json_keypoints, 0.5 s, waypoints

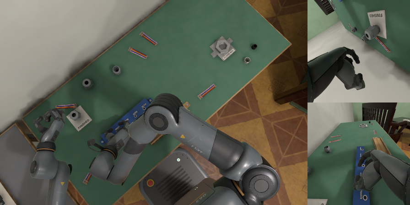R 485 28 49, 63 -4 -78, -22 -97 -13, 16, tips 17 24 107, 26 69 109, 6 44 74, -13 40 67. L 685 206 146, 98 5 -20, -2 99 16, 19, tips 17 -22 107, 26 -71 109, 6 -44 75, -13 -41 66. Camera 317 -59 1057, 14 -11 -98, -62 -78 -1
{"right": {"points": [410.1, 33.2, 143.0, 489.1, 45.5, 51.7, 481.1, 10.6, 47.2], "thumb": [17.0, 24.0, 107.3], "index": [26.0, 68.9, 108.8], "middle": [5.6, 44.1, 74.5], "ring": [-13.1, 40.5, 66.8]}, "left": {"points": [567.9, 200.4, 170.5, 685.1, 225.4, 149.5, 685.7, 186.8, 143.3], "thumb": [16.8, -21.9, 107.5], "index": [26.2, -71.3, 109.4], "middle": [5.6, -43.8, 74.9], "ring": [-13.1, -40.7, 66.5]}}

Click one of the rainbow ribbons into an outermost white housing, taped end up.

{"right": {"points": [410.1, 33.2, 142.9, 489.2, 45.6, 51.6, 481.1, 10.5, 47.1], "thumb": [17.1, 24.3, 107.3], "index": [26.0, 68.7, 108.8], "middle": [5.6, 44.1, 74.6], "ring": [-13.3, 40.5, 66.5]}, "left": {"points": [621.8, 177.5, 198.1, 701.6, 222.4, 118.2, 717.7, 187.1, 124.0], "thumb": [16.8, -21.8, 107.5], "index": [25.9, -71.3, 109.3], "middle": [5.6, -43.9, 74.2], "ring": [-13.2, -40.7, 66.6]}}
